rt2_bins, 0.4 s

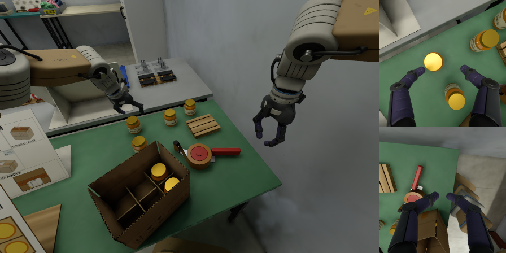R 436 -163 255, -4 -3 -100, -85 -53 5, 14, tips 0 -16 146, 0 15 147. L 602 363 148, 35 -2 -93, 10 -99 6, 74, tips 0 45 146, 0 -45 146. Base. Camera 101 13 627, 68 11 -72, 16 -99 0

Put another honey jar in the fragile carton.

0 128 128 128 128 128 128 226 128 128 128 128 128 128 135 144 114 137 120 114 105 128 128 128 128 128 128 128 128 128
